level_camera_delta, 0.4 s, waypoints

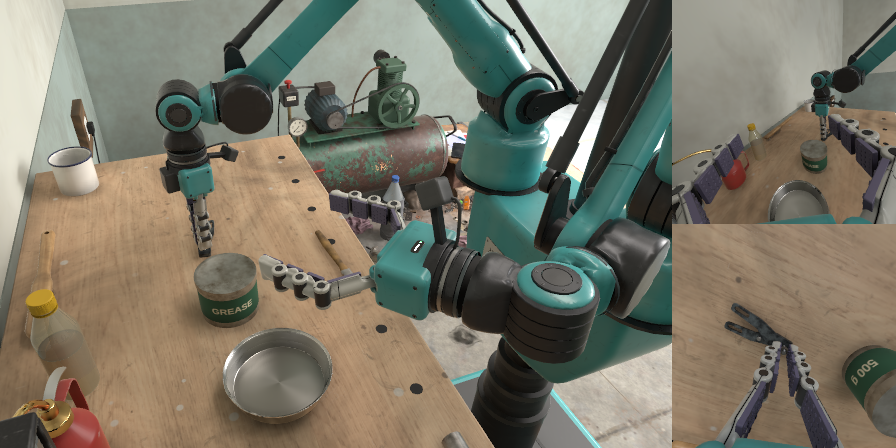R -242 579 752, 0 100 0, 53 0 -85, 10. L -36 328 438, -85 7 53, 53 -5 85, 116. Camera 619, 0 59 81, 100 -1 0

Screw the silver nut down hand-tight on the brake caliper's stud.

R500502500499617499498 L500500499
